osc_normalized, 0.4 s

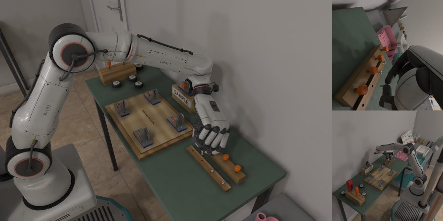R 550 -223 56, -48 -11 -87, 8 -99 8, 0, tips 24 51 155, 26 76 157, 9 64 89, -14 60 80, -31 59 72. Base. Camera 185 -621 665, 39 68 -62, 85 -52 -3

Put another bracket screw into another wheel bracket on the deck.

[0.036, 0.388, 0.039, 0.150, -0.026, 0.395, 1.00, 0.000, 0.000, 0.000, 0.000, 0.000, 0.000, 0.000, 0.000, 0.000, 0.000, 0.000, 0.000, 0.000, 0.000, 0.000, 0.000, 0.000, 0.000]
